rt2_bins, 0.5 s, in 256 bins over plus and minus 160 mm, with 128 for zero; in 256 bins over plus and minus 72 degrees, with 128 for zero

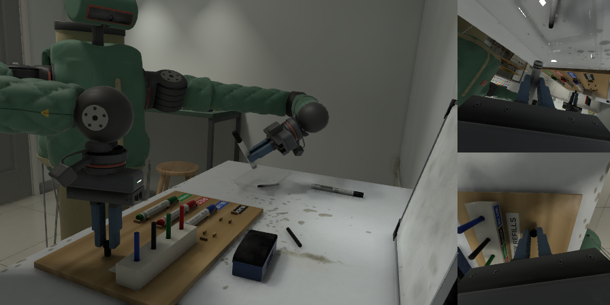R 794 -89 43, 0 0 -100, -61 -80 0, 14. L 537 342 101, -26 -79 -55, 96 -21 -16, 15. Base. Camera 1359 -172 320, -86 46 -22, 46 89 5

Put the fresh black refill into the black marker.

0 128 128 128 128 128 128 185 129 121 131 151 127 127 255 128 128 128
